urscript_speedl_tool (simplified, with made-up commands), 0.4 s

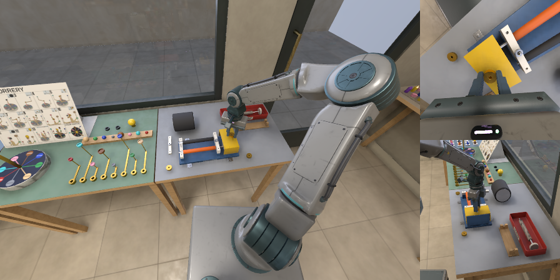R 109 591 502, 0 100 0, -94 0 35, 26. Base. Camera 695, 0 79 62, 100 0 0

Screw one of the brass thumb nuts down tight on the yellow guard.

speedl(in_tool([-0.002, 0.000, 0.017, 0.00, 0.00, 0.00]), a=5)
rq_move(255)
set_base([0.000, 0.000, 0.000])
